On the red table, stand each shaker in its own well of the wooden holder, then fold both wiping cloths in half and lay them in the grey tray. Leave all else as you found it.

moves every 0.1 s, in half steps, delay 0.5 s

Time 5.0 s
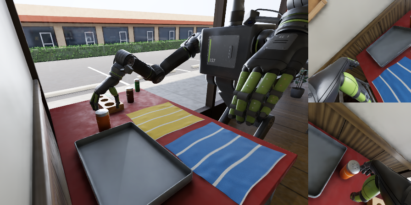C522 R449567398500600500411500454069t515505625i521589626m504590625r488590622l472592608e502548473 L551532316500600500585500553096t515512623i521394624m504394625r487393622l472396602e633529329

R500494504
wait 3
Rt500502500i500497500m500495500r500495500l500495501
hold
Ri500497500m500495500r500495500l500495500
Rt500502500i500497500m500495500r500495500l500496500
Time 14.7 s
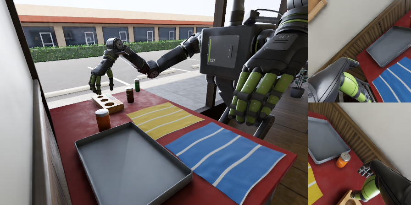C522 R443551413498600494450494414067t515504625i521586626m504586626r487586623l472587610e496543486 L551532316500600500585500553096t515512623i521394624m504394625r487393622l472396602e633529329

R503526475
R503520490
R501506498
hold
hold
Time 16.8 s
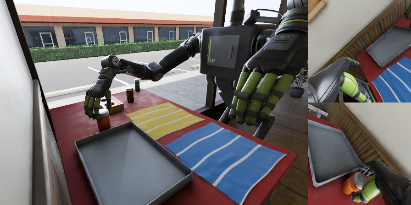C522 R447567387496599487470486406061t515509624i521585625m504585625r488586622l473587609e501544472 L551532316500600500585500553096t515512623i521394624m504394625r487393622l472396602e633529329

Rt500501500i501500500m500499500r500494500l500494500
Rt501508499i500497499m500499499
Rt501516498i500493499m500497499
Rt501520497i499490499m500495499
Rm500494499
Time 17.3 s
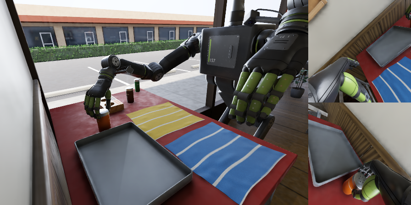C522 R447567387496599487470486406048t515515624i521577625m504578626r488577622l473580609e501544472 L551532316500600500585500553096t515512623i521394624m504394625r487393622l472396602e633529329

Rt501519496i500487498m500492498r500498500l500498500
R501494503i500487498
R500472504
R500446509
R499428524500502500500
R497426543500508500500
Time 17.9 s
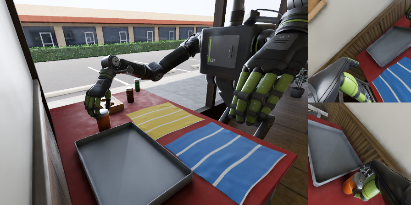C522 R447567387496599487470486406045t515518624i521578625m503578625r488573622l473575609e501544472 L551532316500600500585500553096t515512623i521394624m504394625r487393622l472396602e633529329

R492450572500516500500
R487480594500524500500
R484496606501528498500
R483496607501528498500
R484498606501526498500
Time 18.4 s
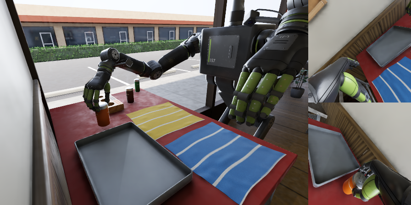C522 R447555390495599487468486406045t515518624i521577625m503578625r488571622l472573609e498540474 L551532316500600500585500553096t515512623i521394624m504394625r487393622l472396602e633529329

R486500602500526500500
R486500587500524500500
R489502568501522498500
R494510548
R498516532502504501500
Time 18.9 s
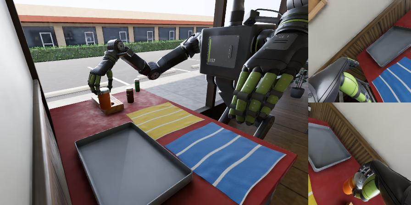C522 R442551416493599489447487416045t515518624i521577625m503578625r488571622l472573609e497548494 L551532316500600500585500553096t515512623i521394624m504394625r487393622l472396602e633529329

R498512517
R499502506500500500500
hold
R502496501
hold
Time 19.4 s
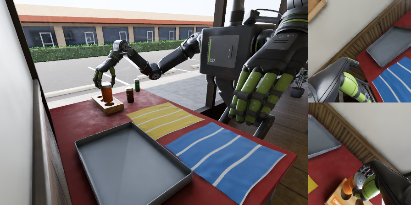C522 R439553435491599490433487427045t515517624i521577625m503578625r488571622l472573609e500551506 L551532316500600500585500553096t515512623i521394624m504394625r487393622l472396602e633529329

hold
hold
R502498501
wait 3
R501500503
R503504504
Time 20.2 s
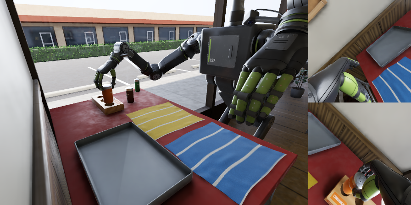C522 R439554436491599490433487427045t515517624i521577625m503578625r488571622l472573609e500552506 L551532316500600500585500553096t515512623i521394624m504394625r487393622l472396602e633529329

R502508505
R500508504
R501508503
R501510503
R501510503
R501508503i499487498m501492499
R501506503
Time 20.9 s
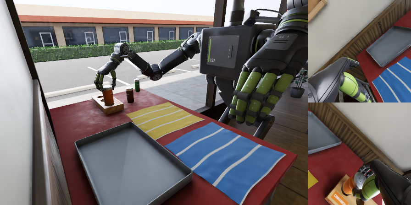C522 R439556437491599490433487427045t515517624i521577625m503578625r488571622l472573609e501553507 L551532316500600500585500553096t515512623i521394624m504394625r487393622l472396602e633529329

R502508501
R502510501
R502510501
R501508503
R501508503
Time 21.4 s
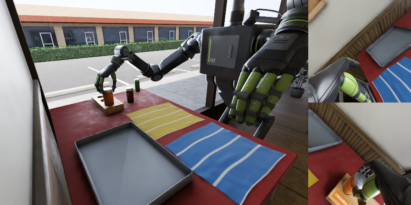C522 R439559437491599490433487427045t515517624i521577625m504578626r488571622l472573609e502554508 L551532316500600500585500553096t515512623i521394624m504394625r487393622l472396602e633529329

R501508503
R502508501
R502508501
R502508501
R502508501
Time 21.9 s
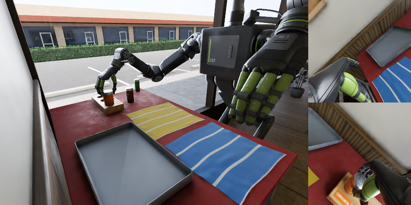C522 R439563437491599490433487427045t515517624i521577625m504577626r488571622l472573609e503555508 L551532316500600500585500553096t515512623i521394624m504394625r487393622l472396602e633529329

hold
hold
hold
Rt501513498i499492499m501495499
Rt500503500i500498500m500499500
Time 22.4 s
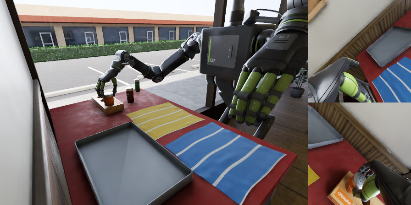C522 R439565437491599490433487427045t515517624i521577625m504577626r488571622l472573609e504557509 L551532316500600500585500553096t515512623i521394624m504394625r487393622l472396602e633529329

Rt500499500i500502500m500502500r500502500l500502500
Rt500497500i500504500m500504500r500504500l500504500
Rt500494500i500506500m500506500r500509500l500509500
Rt501488500i500510500m500510500r500514500l500515500
R501498503t500491500i500507500m500507500r500513500
Rt500496500
Rl500501500
hold
R501490503
